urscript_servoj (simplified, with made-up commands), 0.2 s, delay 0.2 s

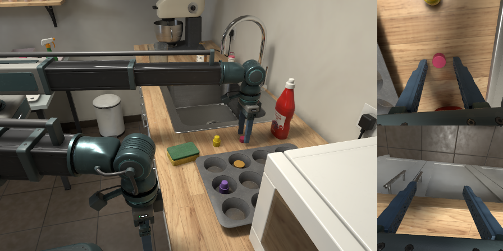R joints 16 46 46 0 -90 -16, 525 -303 26, 0 0 -100, 0 100 0, 80. L joints -10 224 237 0 -90 10, 901 22 26, 0 0 -100, 0 100 0, 44. Torso joints 686. Camera 537 -662 559, 19 81 -55, 97 -23 0
right: servoj([0.2732, 0.046, 0.046, -0.0001, -1.5714, -0.2732])
right: rq_move(0)
left: servoj([-0.1732, 0.224, 0.237, -0.0026, -1.5667, 0.1733])
left: rq_move(115)
set_torso([0.686])

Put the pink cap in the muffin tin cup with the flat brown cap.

right: servoj([0.2723, 0.046, 0.046, 0.0000, -1.5713, -0.2723])
set_torso([0.679])
